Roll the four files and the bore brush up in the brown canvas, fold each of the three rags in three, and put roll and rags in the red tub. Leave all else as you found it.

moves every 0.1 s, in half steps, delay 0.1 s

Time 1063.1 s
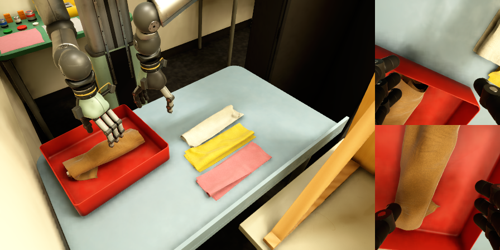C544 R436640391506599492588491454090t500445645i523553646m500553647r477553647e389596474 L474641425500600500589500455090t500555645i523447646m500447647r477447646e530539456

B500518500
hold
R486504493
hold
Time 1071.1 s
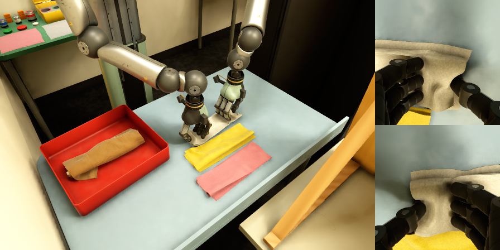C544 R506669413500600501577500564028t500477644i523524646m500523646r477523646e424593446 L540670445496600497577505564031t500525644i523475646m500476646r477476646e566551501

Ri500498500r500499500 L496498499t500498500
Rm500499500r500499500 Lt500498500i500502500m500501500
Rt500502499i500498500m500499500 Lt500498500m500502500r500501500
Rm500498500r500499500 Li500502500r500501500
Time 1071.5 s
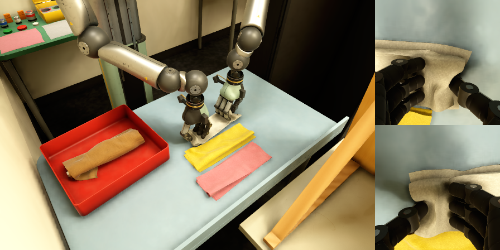C544 R506669413500600500577500564024t500479644i523522646m500521646r477521646e424593446 L540670445496600497577505564028t500523644i523477646m500477646r477477646e566551501

Lt500498500r500502500
Rt500501500 L497500498m500501500
R497502501 Lt500498500i500501500m500501500r500502500
L497498501i500502500m500502500
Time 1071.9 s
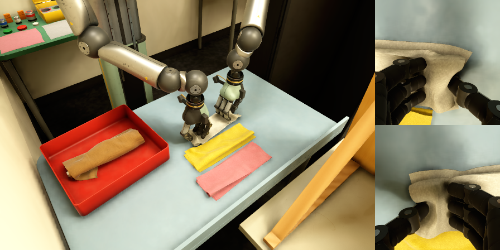C544 R506669414500600501577500564022t500480643i523521646m500520646r477521646e424593446 L540670445496600497577505564025t500521644i523478646m500478646r477479646e566552501

Rt500501500i500499500
Lt500499500r500501500
Lt500498500i500501500m500501500r500502500
Rr500499500 Li500501500m500501500
hold
Li500502500m500501500
R498500499 Lm500501500r500501500
R500502500 L496500499
R499502502 Lm500501500
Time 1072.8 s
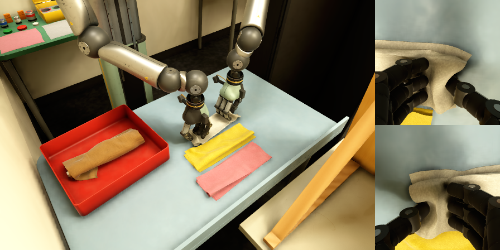C544 R506669414500600501577500564020t500481643i523520646m500520646r477520645e425593446 L540670445496600497577505564020t500519644i523481646m500481646r477482646e566552501

R499500502r500500501 L494500498
R501502503 L495500497
L495500497
R501502503
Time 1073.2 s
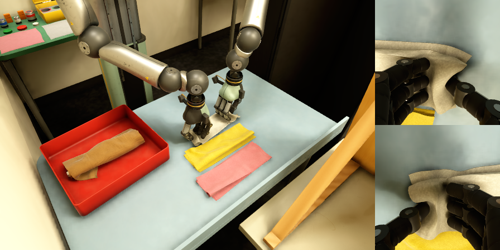C544 R507669414500600500577500564020t500481643i523519646m500519646r477519645e425593446 L539670444496600497577505564019t500519644i523482646m500482646r477482646e565552500

R502502504 L496500499
L496500499
L496500499
hold
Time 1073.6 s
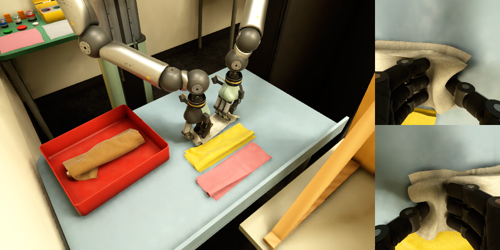C544 R507669414500600500577500564019t500481643i523519646m500519646r477517645e425593446 L539670444496600497577505564019t500519644i523482646m500482646r477482646e565552500

hold
R500502500
L497500501
hold
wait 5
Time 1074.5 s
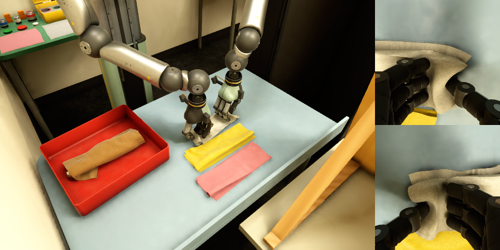C544 R508669414500600500577500564019t500481643i523519646m500519646r477517645e426593446 L538670444496600497577505564019t500518644i523482646m500482646r477482646e565552500

hold
Rt500503499i500499500m500499500r500501500 Lt500497500i500502500m500502500r500502500
Lt500496499
Rt500503499m500499500
Ri500499500m500499500r500500501 Lt500497500i500502500m500502500r500502500
Rt500502500 Lt500497500
Ri500499500m500499500 Li500502500m500502500r500502500
Ri500499500 Lt500498500i500502500m500502500r500502500
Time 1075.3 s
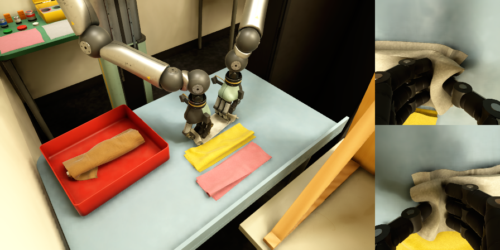C544 R508669415500600501577500564015t500484643i523518646m500518645r477516645e426593446 L538670444496600497577505564012t500514643i523485646m500485646r477485646e565552500

Rt500502500i500498500m500499500 Lt500498500i500502500m500503500r500502500
Rm500498500r500500501 Li500502500r500502500
Lt500498499i500502499r500503499
Ri500499500r500499500 Lt500497499i500503499m500502499
Rt500501500i500499500 Li500502500
Rm500499500 Lm500502499
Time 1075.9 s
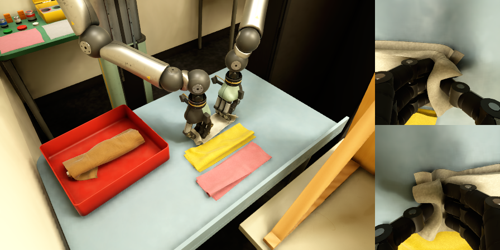C544 R508669415500600500577500564012t500486643i523516645m500516645r477515645e426593446 L538670444496600497577505564007t500512643i523487645m500487646r477488645e565552500

Rt500501500i500499500 Lr500501500
hold
Rt500501500i500499500m500499500r500499500 Li500501500
Lm500502500r500501500
Rt500501500i500499500
Rm500499500
Rt500501500 Li500502500
Ri500499500 Lr500501500
Rt500501500m500499500
Lt500498500
hold
Rm500499500
Lr500501500
hold
R496500499
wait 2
Lt500499500
R497498501 L497498501
hold
R497496501 Lm500502500
R497492501 L499494502r500501500
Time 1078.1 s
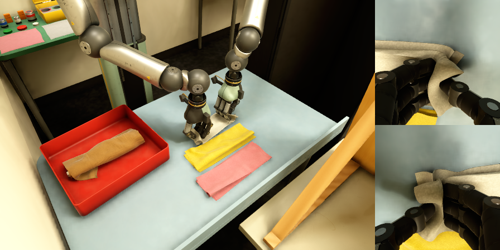C544 R508669415500600500577500564008t500488643i523514645m500514645r477515645e426593446 L538670444496600497577505564006t500511644i523489646m500488646r477489646e565552500

R497488501 L499488502
R496480502 L497480501
R494476501 L494474501t500498500i500501500r500501500
R494474501 L496472502m500502500
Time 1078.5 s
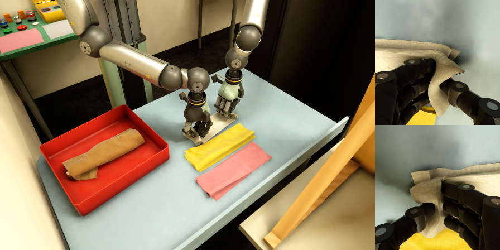C544 R507668415500600500577500564008t500488643i523514645m500514645r477514645e425593447 L538669444496600497577505564005t500511644i523489646m500489646r477490646e566551500

R496476502 L496474502r500501500
R496480502 L498478503t500498499i500501500m500503499r500502500
R496486502t500498502i500500501m500499501r500500501 L496486502i500502500
Rt500500502i500498501m500498501r500498501 L497492501
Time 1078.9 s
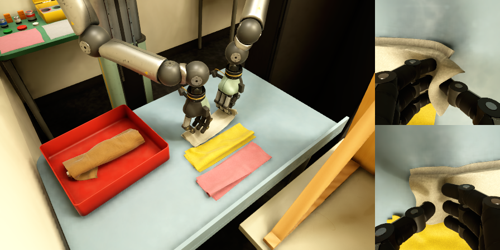C544 R507662415500600500577500564008t500488643i523514645m500514645r477514645e424594449 L538663444496600497577505564004t500510644i523490646m500489647r477490646e568548502

Rt500501502i500497501m500497501
Rt500503501i500496501m500496501r500496501
Rt500504500i500495500m500495500r500496500 Lt500497499
Rt500505500i500495500m500494500r500495500
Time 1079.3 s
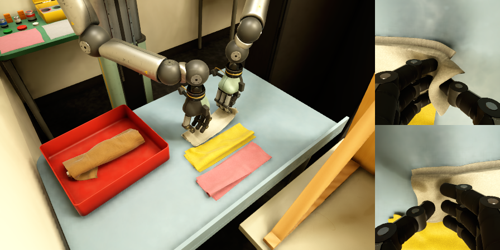C544 R506661415500600500577500564005t500488645i523512647m500511647r477512646e424594449 L538662444496600497577505564004t500510644i523491646m500489647r477491646e568548502

Rt500505500i500494500m500494500r500495500
Rm500496500r500495500 Lm500503499
Rt500498500i500502500m500502499r500501500
Rt500494500i500507500m500506499r500506500
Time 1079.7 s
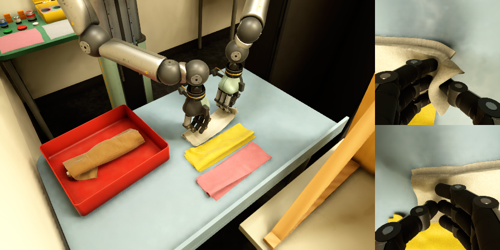C544 R507661415500600500577500564000t500492645i523506647m500507648r477507647e424594449 L538662444496600497577505564003t500510644i523491646m500489647r477491646e568548502

Rt500490500i500510500m500509499r500510500
Rt500488500i500512500m500511500r500511500
R497500501501500498500t500488500i500512500m500511500r500512500
Rt500487500i500512500m500512500r500512500
